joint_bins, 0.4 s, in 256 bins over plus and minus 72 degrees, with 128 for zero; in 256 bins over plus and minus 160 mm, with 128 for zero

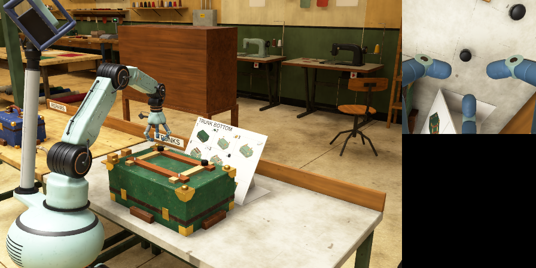R joints -17 29 76 -4 64 30, 534 162 137, -1 0 -100, 98 -20 -1, 44, tips 0 -30 133, 26 15 132, -26 15 132. Torso joints 160. Base. Camera -726 -1255 774, 71 63 -31, 66 -75 -1

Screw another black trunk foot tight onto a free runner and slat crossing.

125 137 117 127 130 103 80 128 128 128 128 128 128 128 128 128 128 128 128 128
